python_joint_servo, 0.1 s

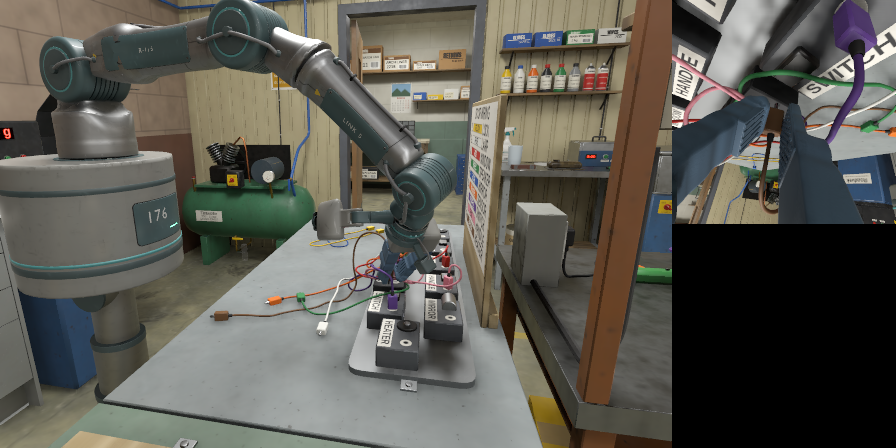R joints 11 80 54 29 73 -138, 662 -1 937, -27 52 -81, -92 -40 5, 15. Torso joints 411. Base. Camera 735 -749 1237, -22 94 -25, 97 22 -2
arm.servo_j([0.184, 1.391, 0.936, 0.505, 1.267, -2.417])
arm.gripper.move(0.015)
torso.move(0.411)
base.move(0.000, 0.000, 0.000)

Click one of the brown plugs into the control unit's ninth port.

arm.servo_j([0.182, 1.393, 0.937, 0.507, 1.265, -2.416])
arm.gripper.move(0.000)
